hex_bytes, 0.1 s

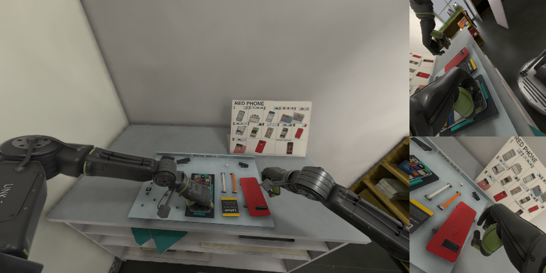R 242 489 300, -1 100 1, -7 -1 100, 5, tips 17 33 106, 18 61 108, 6 44 75, -10 40 66, -21 39 60. L -16 535 243, 0 100 1, -100 0 5, 0, tips 17 -35 106, 19 -55 108, 6 -44 69, -10 -41 61, -21 -40 55. Base. Camera 559, 0 61 79, 100 0 0

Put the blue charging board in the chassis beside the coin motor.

800800800800800800F2D800800800800800800800800800800800800800800800801807802800800800FD28018208028007E7800800800800800800800800800800800800800
